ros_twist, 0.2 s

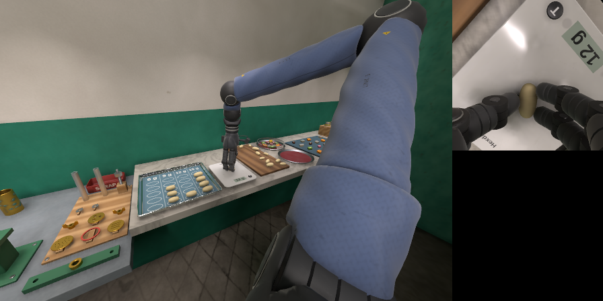R 456 -654 45, 1 0 -100, -24 97 0, 16, tips 0 -20 177, 15 19 179, -15 18 179. Base. Head -56 22. Camera 104 -84 406, 51 -77 -38, -83 -56 0

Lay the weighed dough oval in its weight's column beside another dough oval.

twist: {linear: {x: 0.000, y: 0.000, z: 0.000}, angular: {x: 0.00, y: 0.00, z: 0.00}}
gripper: {position: 0.000}
thumb: {thumb_x: 0.000, thumb_y: -0.002, thumb_z: -0.004}
index: {index_x: 0.000, index_y: 0.008, index_z: -0.004}
middle: {middle_x: 0.000, middle_y: 0.005, middle_z: -0.004}
cmd_vel: {linear: {x: 0.000, y: 0.000}, angular: {z: 0.00}}
head: {pan: 0.00, tilt: 0.00}
